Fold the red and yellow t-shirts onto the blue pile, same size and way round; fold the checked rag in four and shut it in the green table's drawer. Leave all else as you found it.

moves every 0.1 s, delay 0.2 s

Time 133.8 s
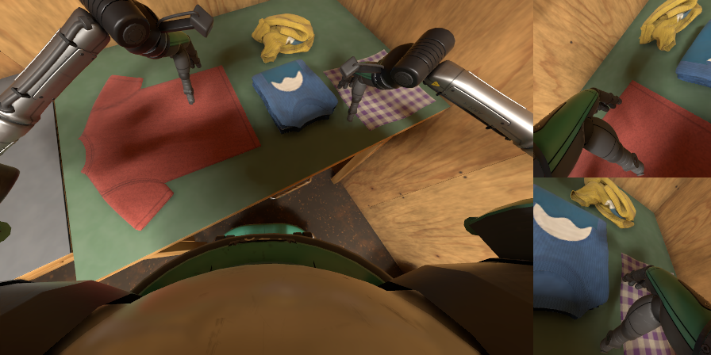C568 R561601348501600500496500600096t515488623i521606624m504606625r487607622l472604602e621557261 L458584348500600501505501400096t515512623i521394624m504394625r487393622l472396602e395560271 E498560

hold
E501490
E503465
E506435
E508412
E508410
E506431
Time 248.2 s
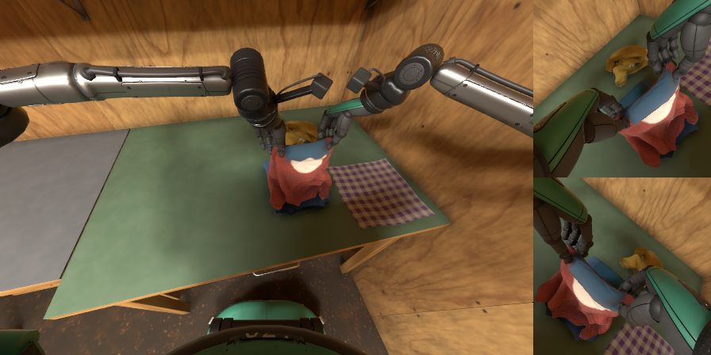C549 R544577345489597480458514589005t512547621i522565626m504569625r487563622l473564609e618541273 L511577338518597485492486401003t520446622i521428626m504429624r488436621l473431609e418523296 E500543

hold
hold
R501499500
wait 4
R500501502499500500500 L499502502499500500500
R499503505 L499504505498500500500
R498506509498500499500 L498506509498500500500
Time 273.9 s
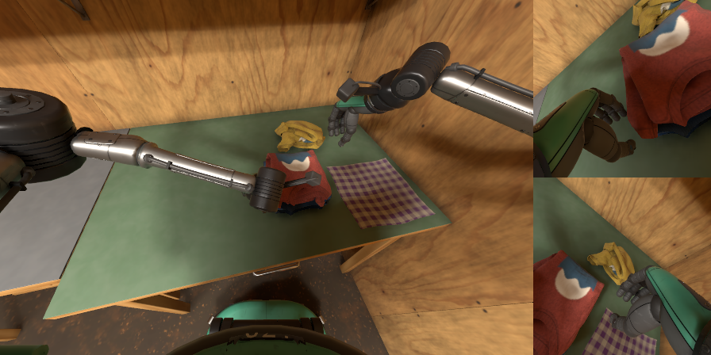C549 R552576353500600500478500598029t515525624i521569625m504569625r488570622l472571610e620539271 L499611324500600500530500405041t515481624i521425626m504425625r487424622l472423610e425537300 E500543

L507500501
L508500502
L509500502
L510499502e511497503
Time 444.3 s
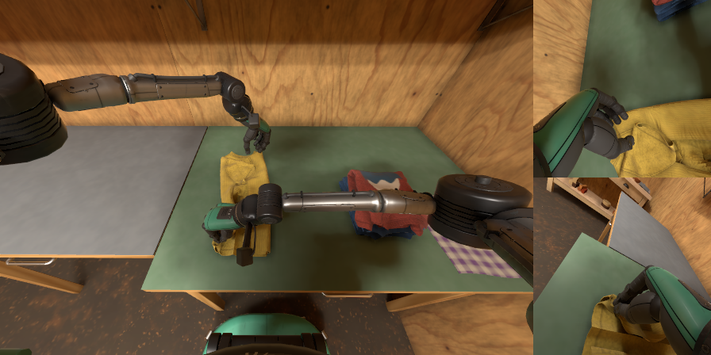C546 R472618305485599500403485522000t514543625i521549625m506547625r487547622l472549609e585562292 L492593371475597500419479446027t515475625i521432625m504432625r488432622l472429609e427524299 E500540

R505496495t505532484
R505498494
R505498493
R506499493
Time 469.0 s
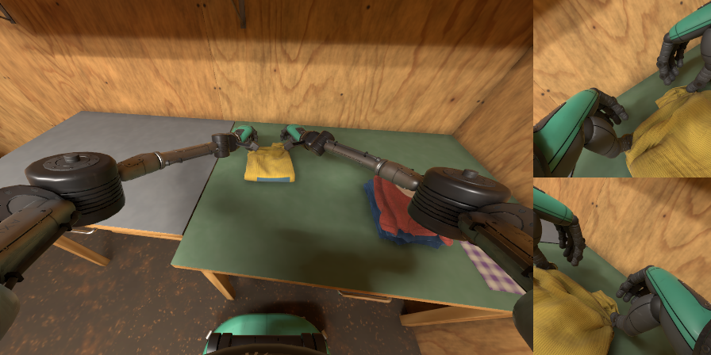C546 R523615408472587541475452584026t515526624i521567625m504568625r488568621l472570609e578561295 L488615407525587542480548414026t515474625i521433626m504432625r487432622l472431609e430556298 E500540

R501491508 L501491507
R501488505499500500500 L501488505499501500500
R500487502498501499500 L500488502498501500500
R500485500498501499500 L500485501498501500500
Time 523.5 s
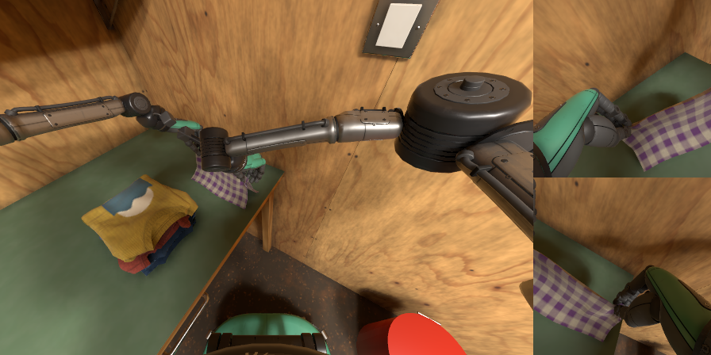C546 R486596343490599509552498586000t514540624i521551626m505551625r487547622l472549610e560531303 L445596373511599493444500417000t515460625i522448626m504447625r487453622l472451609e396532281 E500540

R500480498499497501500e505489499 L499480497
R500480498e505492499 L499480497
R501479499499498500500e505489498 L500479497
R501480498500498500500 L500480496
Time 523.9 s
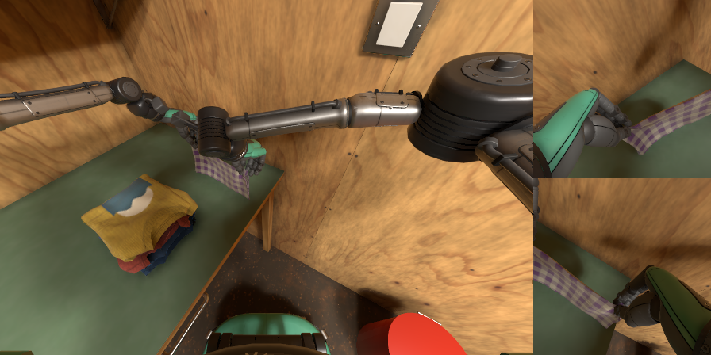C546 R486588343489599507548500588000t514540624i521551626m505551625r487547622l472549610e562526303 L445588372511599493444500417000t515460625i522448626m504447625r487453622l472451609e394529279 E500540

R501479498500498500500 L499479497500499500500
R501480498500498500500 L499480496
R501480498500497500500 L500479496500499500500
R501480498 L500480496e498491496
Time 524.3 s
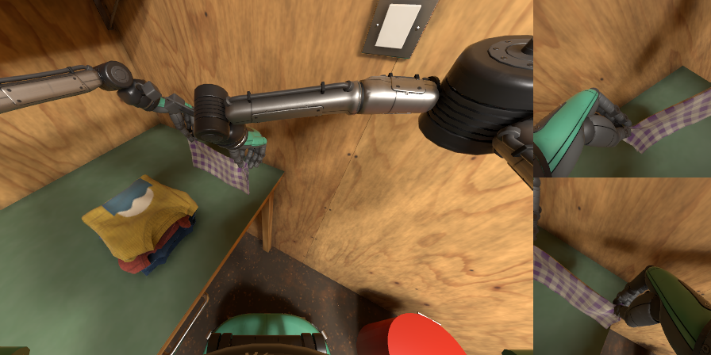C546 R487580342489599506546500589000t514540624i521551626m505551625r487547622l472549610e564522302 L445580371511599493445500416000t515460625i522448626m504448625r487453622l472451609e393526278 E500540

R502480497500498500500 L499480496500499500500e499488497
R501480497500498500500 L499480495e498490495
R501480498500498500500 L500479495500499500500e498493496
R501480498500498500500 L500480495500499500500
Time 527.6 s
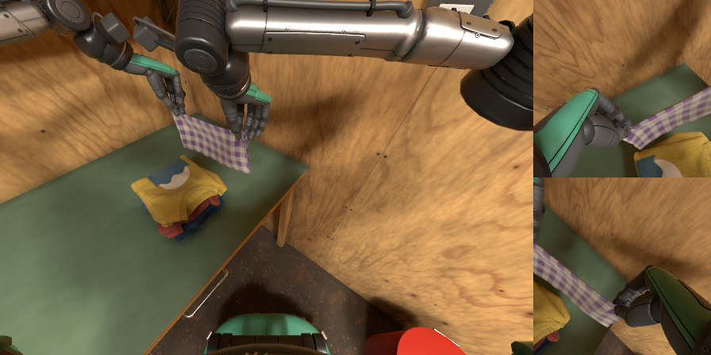C546 R488556339488599505538500592000t514540624i521551626m505550625r487547622l472549610e571512299 L444556365511599493449500414000t515460625i522448626m504448625r487453622l472451609e392518276 E500540

B459502579
B456502582
Rt505531485 B455502585
B455502586
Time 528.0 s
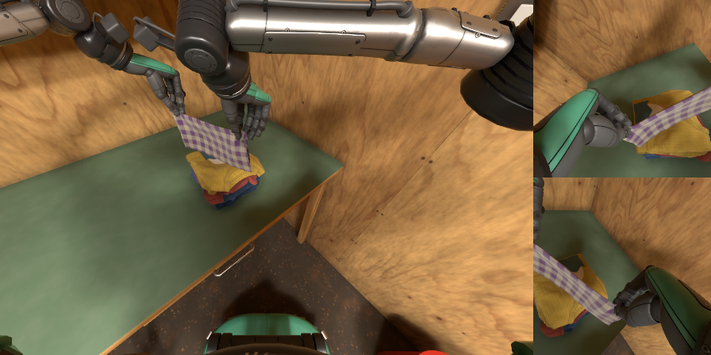C546 R488556339488599505538500592000t514540624i521551626m505550625r487547622l472549610e572512299 L444556365511599493449500414000t515460625i522448626m504448625r487453622l472451609e393518278 E500540

B455502586
B456502585
B457502583
B458502580
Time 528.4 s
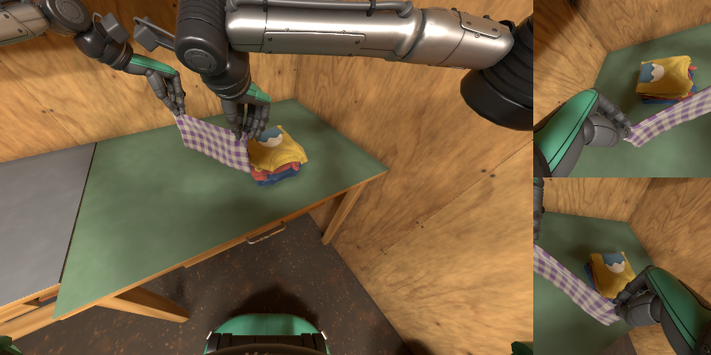C546 R488556339488599505538500592000t514541624i521551626m505551625r487547622l472549610e572512300 L444556365512599493449500414000t515460625i522448626m504448625r487453622l472451609e393518278 E500540

B460503576
B464502570
B467502563
B471502556
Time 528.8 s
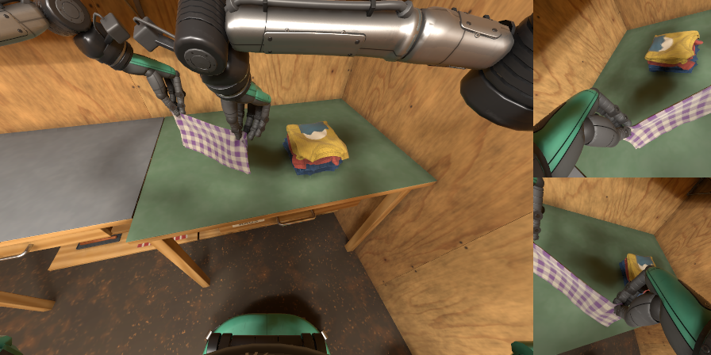C546 R488556339488599506538499592000t514541624i521551626m505551625r487547622l472549610e571513300 L444556365511599494449500414000t515459625i522448626m504448625r487453622l472451609e392518277 E500540

B475503549
B479502540
B484501530
B489501521
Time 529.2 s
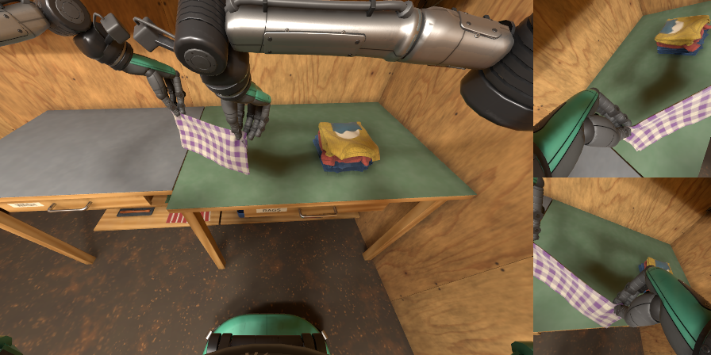C546 R488556339488599506538499592000t514541624i521551626m505551625r487547622l472549610e570513300 L444556365511599494449500414000t515459625i522448626m504448625r487453622l472451609e391518275 E500540

B495501511
hold
hold
hold
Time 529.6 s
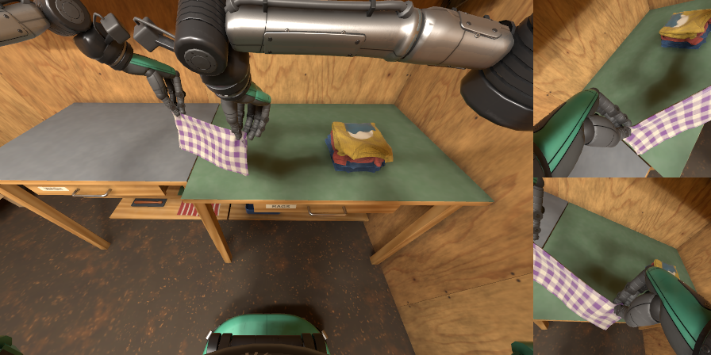C546 R488556339488599506538499592000t514541624i521551626m505551625r487547622l472549610e569513300 L444556365511599494449501414000t515459625i522448626m504448625r487453622l472451609e390518273 E500540

hold
hold
hold
hold
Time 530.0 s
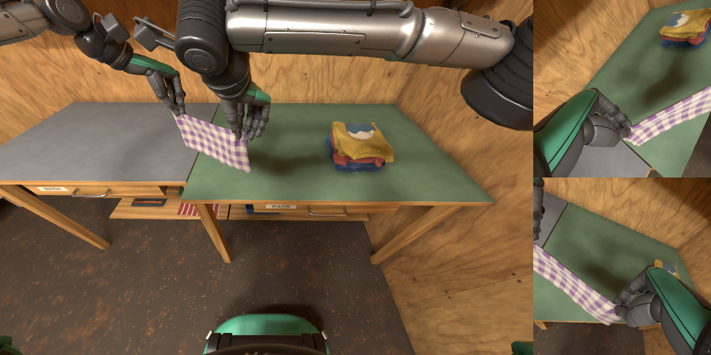C546 R488556339488599505538500592000t514541624i521551626m505551625r487547622l472549610e569513299 L444556365511599493449500414000t515459625i522448626m504448625r487453622l472451609e390518272 E500540

hold
hold
hold
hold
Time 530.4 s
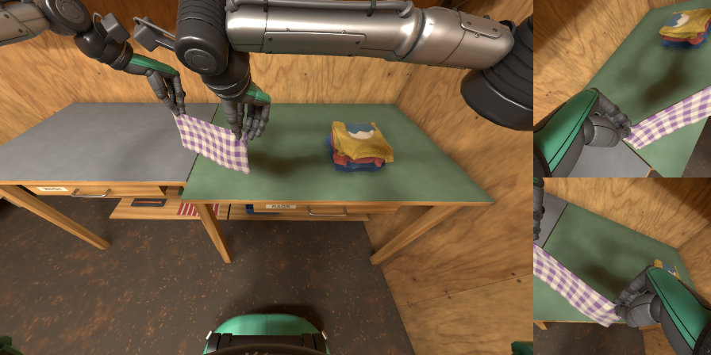C546 R488556339488599505538500592000t514541624i521551626m505551625r487547622l472549610e569512299 L444556365511599493449500414000t515459625i522448626m504448625r487453622l472451609e390518272 E500540

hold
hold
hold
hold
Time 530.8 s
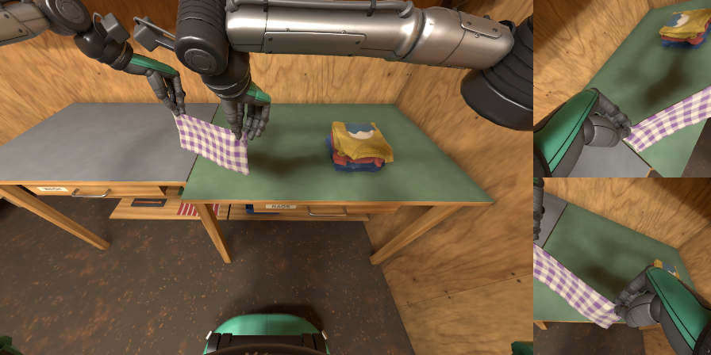C546 R488556339488599505538500592000t514541624i521551626m505551625r487547622l472549610e569513299 L444556365511599493449500414000t515459625i522448626m504448625r487453622l472451609e390518272 E500540

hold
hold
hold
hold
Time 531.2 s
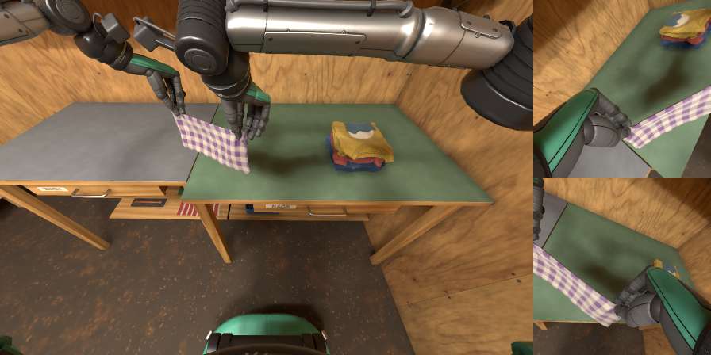C546 R488556339488599505538500592000t514541624i521551626m505551625r487547622l472549610e569513299 L444556365511599493449500414000t515459625i522448626m504448625r487453622l472451609e390518272 E500540

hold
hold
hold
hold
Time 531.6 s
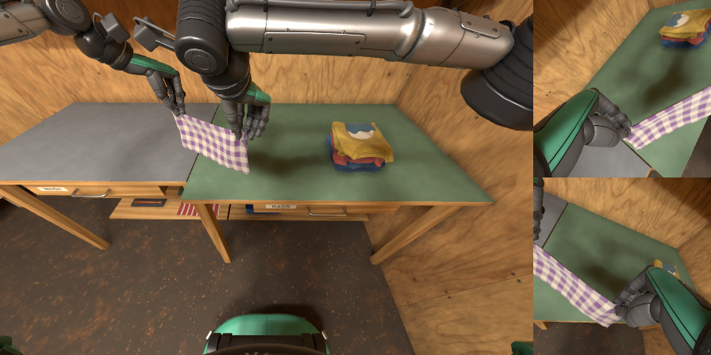C546 R488556339488599505538500592000t514541624i521551626m505551625r487547622l472549610e569513299 L444556365511599493449500414000t515459625i522448626m504448625r487453622l472451609e390518272 E500540

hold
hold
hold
R504503500500498500500 L503502497500498500500
R509506500500497500500 L506506494500497500500
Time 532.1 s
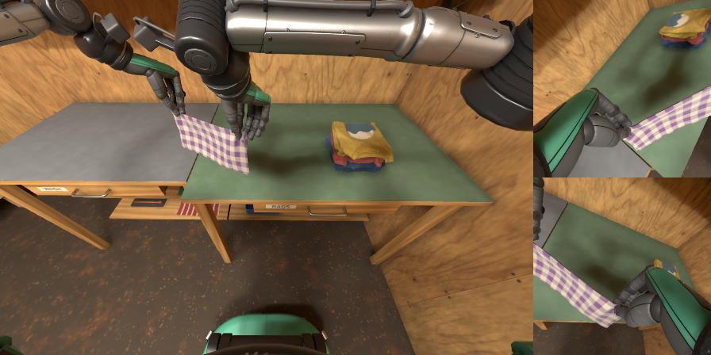C546 R488556339488599505538500592000t514541624i521551626m505551625r487547622l472549610e569513299 L444556365511599493449500414000t515459625i522448626m504448625r487453622l472451609e390518272 E500540

R515510501500495500500 L509510490500495500500
R519513502500493500500 L512513488500493500500
R521516503500492500500 L513516486500492500500
R521517503499492500500 L514517486500491500500
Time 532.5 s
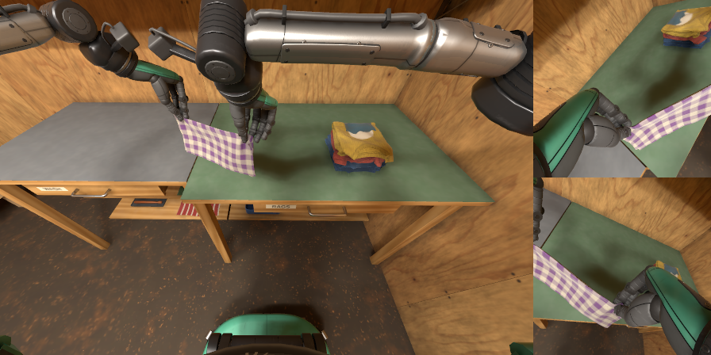C546 R492559340488599505533499594000t514541624i521551626m505551625r487547622l472549610e573514299 L447559362512599494453500411000t515459625i522448626m504448625r487453622l472451609e389518271 E500540

R521518503499491500500 L514518487500491500500
R520519504500491500500 L514518487500491500500
R520519505500492500500e525509491 L515519488500492500500
R519519505500492500500e522509491 L515519488500492500500
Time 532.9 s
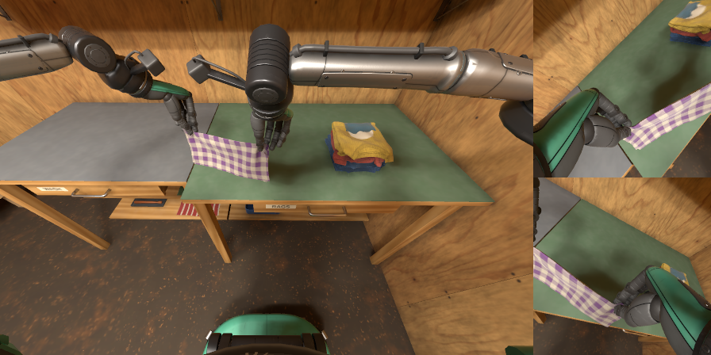C546 R501566341487599503521500598000t514541624i521551626m505551625r487547622l472549610e584519297 L453566357513599496465500406000t515459625i522448626m504448625r487453622l472451609e387519268 E500540

R518519505500492500500e523509490 L514520489499491500500
R517521505500492500500 L514520489499491500500
R517521507500492501500 L514521490500492501500e504499506
R516521507500492501500 L514521490500492501500e505498507
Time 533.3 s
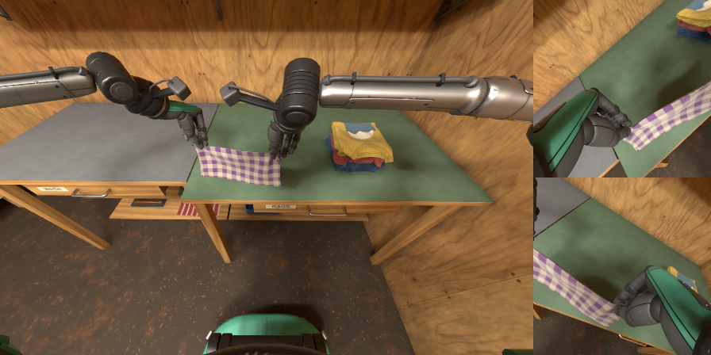C546 R509575343487599501510500600000t514541624i521551626m505551625r487547622l472549610e594523294 L459575353513599497477500403000t515459625i522448626m504448625r487453622l472451609e387520269 E500540

R515520507500493500500 L513521491500492500500e506498508
R514519507500494500500 L512519492500492500500e507502510
R511515507500495500500 L510515494500494500500
R507511504500496500500 L507512496500496500500
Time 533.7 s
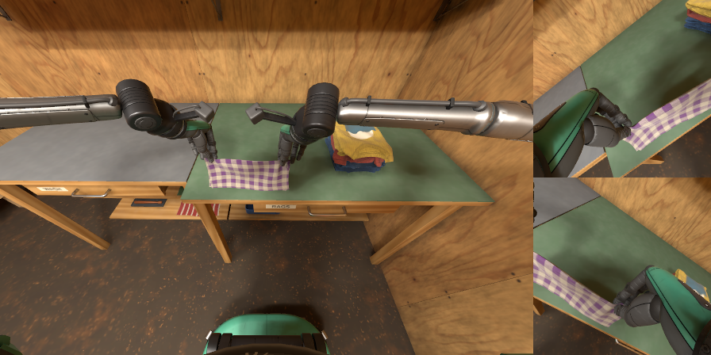C546 R515583346487599500499500600000t514541624i521551626m505551625r487547622l472549610e600528290 L464583349513599498488500401000t515459625i522448626m504448625r487453622l472451609e389519271 E500540

R504506502 L503506498
L501502499500499500500
hold
hold
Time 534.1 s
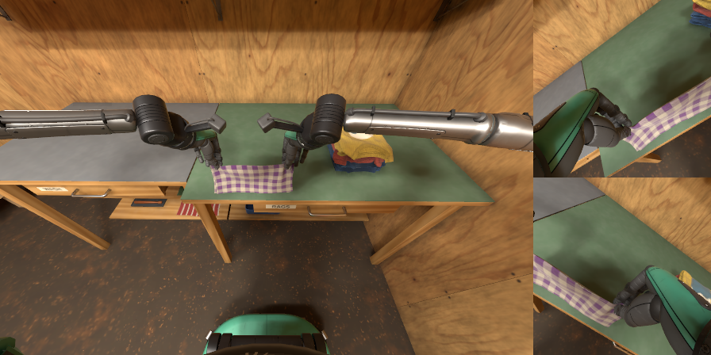C546 R518588347487599499495500600000t514541624i521551626m505551625r487547622l472549610e603530288 L467588348513599499493500400000t515459625i522448626m504448625r487453622l472451609e391520274 E500540

hold
hold
R499500500
R499500501
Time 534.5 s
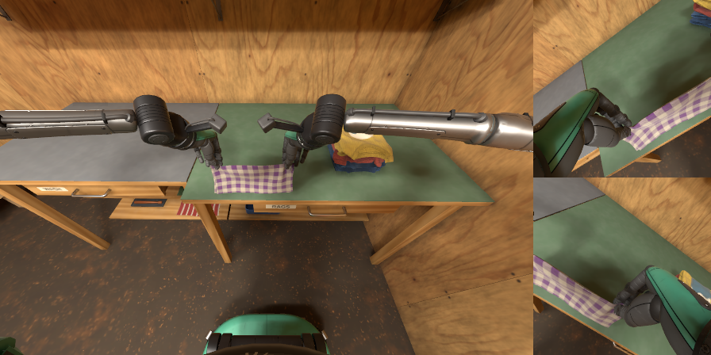C546 R518588348487599499495500600000t514541624i521551626m505551625r487547622l472549610e603530288 L467588348513599499494500400000t515459625i522448626m504448625r487453622l472451609e391520274 E500540

hold
hold
hold
hold
R500502500500499500500 L500502500
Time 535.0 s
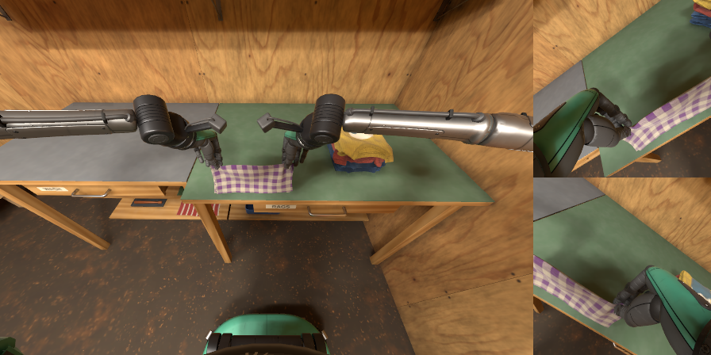C546 R518588348487599499495500600000t514541624i521551626m505551625r487547622l472549610e603530288 L467588348513599499494500400000t515459625i522448626m504448625r487453622l472451609e391520274 E500540

R500505502 L500506502499500500500
R500509504499500500500 L500510504
R500511505498500500500 L500511505499500500500
R500513506498500500500 L500513506498500500500
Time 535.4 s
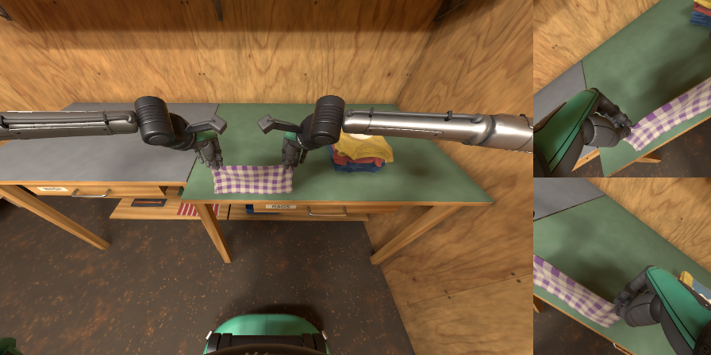C546 R518589348487599499494500600000t514541624i521551626m505551625r487547622l472549610e603531288 L467589348513599499494500400000t515459625i522448626m504448625r487453622l472451609e391521275 E500540

R500513507498500500500 L500513507498500500500
R500513508 L500513507498500500500
R500513508498500500500 L500512508
R500512508498500500500 L500512509498499500500
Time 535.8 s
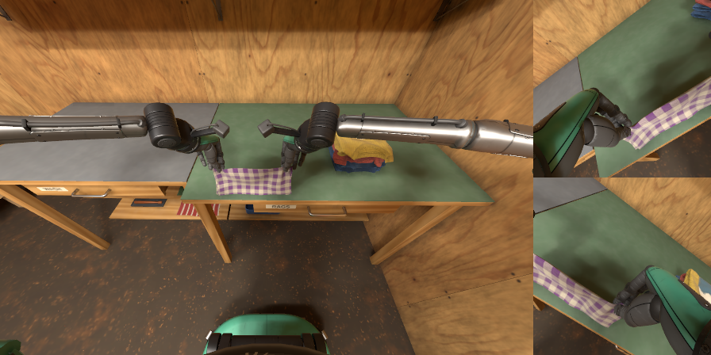C546 R518594351487599496494503600000t514541624i521551626m505551625r487547622l472549610e601533290 L467594351513599496493497400000t515459625i522448626m504448625r487453622l472451609e393522277 E500540

R500510509497500501500 L500511509497500500500e510500510
R500510511497500501500 L500510510497500500500
R500510512497500500500 L500509512497500500500
R500510512496500500500 L500510512496500500500
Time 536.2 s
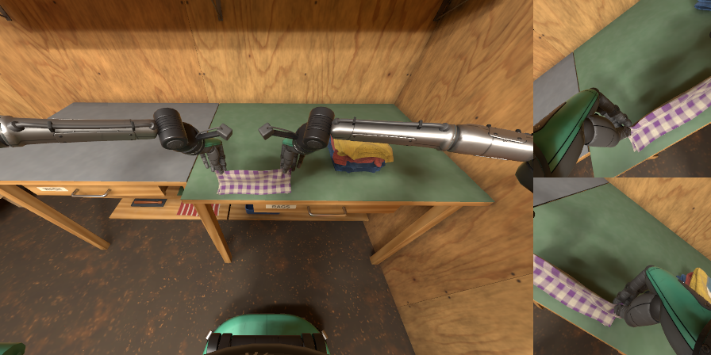C546 R518599354487599493494507600000t514541624i521551626m505551625r487547622l472549610e599535291 L467599354513599493494493400000t515459625i522448626m504448625r487453622l472451609e396524281 E500540

R500509513496500500500 L500509513496500500500
R500509513496500500500e489501507 L500509513496500500500
R500509513496500500500 L500510513496500500500
R500508513497500500500 L500509513496500500500
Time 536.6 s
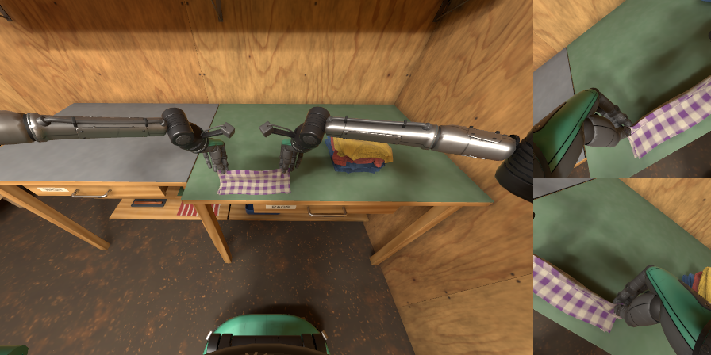C546 R518604359487598487494512599000t514541624i521551626m505551625r487547622l472549610e595538293 L467603359513598487493488401000t515459625i522448626m504448625r487453622l472451609e400525285 E500540

R500509513497500500500 L500508513497500500500
R500509513496500500500 L500509513497499500500
R500509513496500500500 L500510513496500500500
R500509513496500500500 L500510513495500500500
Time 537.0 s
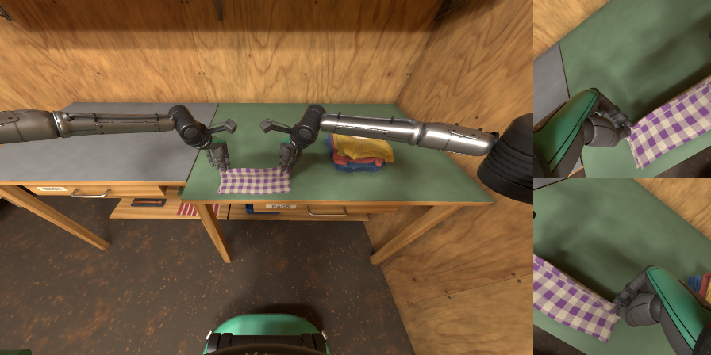C546 R518607364487597482494518598000t514541624i521551626m505551625r487547622l472549610e591538296 L467607364513597481493482402000t515459625i522448626m504448625r487453622l472451609e405527289 E500540

R500510512496500500500 L500509513496500500500
R500509512496500500500 L501509512496500501500
R500509512496500500500 L500510512496500501500
R500510512496500500500 L500510512496500500500
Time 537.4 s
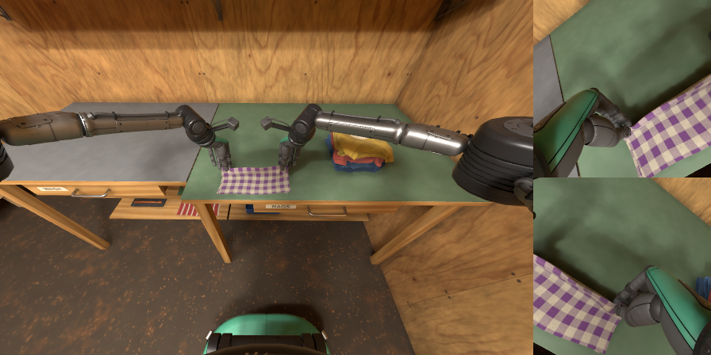C546 R517611369487596475494524597000t514541624i521551626m505551625r487547622l472549610e585541298 L467611369513596475493476403000t515459625i522448626m504448625r487453622l472451609e410531293 E500540

R500510512496500500500 L500510512496500500500
R500510512496500500500 L500510511496500500500
R500509510497500500500 L500509511497499500500
R500507508498500500500 L499508508498499500500
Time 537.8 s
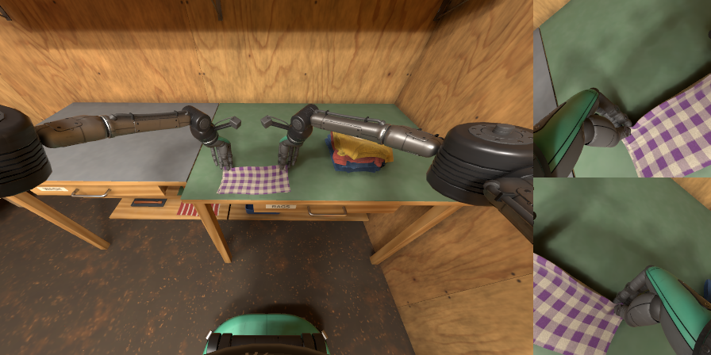C546 R518615374487594469494530595000t514541624i521551626m505551625r487547622l472549610e578545300 L467615374513594469493469405000t515459625i522448626m504448625r487453622l472451609e417536296 E500540

R500505505498500500500 L500505505499500500500
R500503503
hold
L500500500
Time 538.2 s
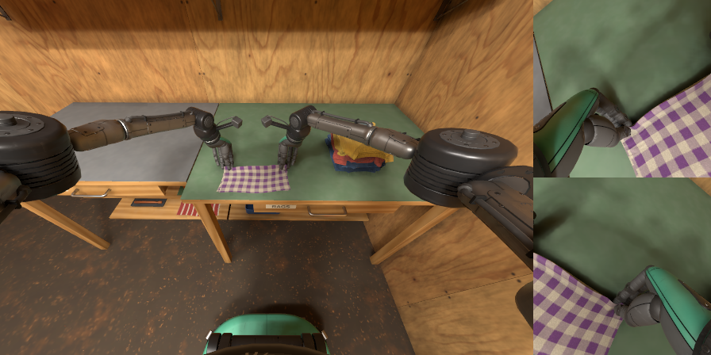C546 R518619377487593465494534594000t514541624i521551626m505551625r487547622l472549610e571547301 L467618377513593465494466406000t515459625i522448626m504448625r487453622l472451609e422540298 E500540

hold
R500499500t505530485i498481491l500501500 Lt504468484i497520491
R500499501502500500500t504520491i499488495m500497498r500505501l499505500 L500500501501500500500t503478490i498512495m500503497r500495500l499495501e501496501
R500498501503500500500t502501498i500504499m499508500r500510500l499512501 L500499502502500500500t501498497i499497499m500493499r500488500l499490501
R501498502504500500500t501487500i499514499m500511499r500521502l500519501 L501498502504500500500t500513500i499488499m500489500r500484501l500483500
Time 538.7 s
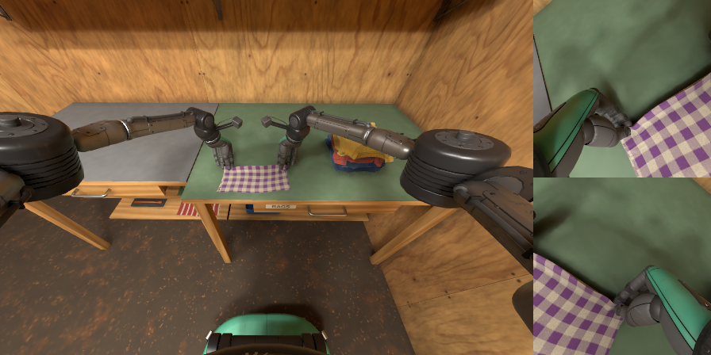C546 R518619378487593465494535594000t514541624i521551626m505551625r487547622l472549610e570547301 L467619378513593465494466406000t515459625i522447626m504448625r487453622l472451609e423540298 E500540

R500498502504500500500t501484501i499515500m500513501r500515500l501512500 L500498502504500500500t500516500i499486499m500487500r500485500
R500499502503500500500t500485501i499513500m500510501r500510499l501505499 L500499501504500500500t500516501r500490499l501493499
R500499501503500500500t500494500i500504500l501504499 L499499502504500500500t500506500i500495500m500496500r500495499l501495500
R500499502504500500500t500499500 L500499502504500500500
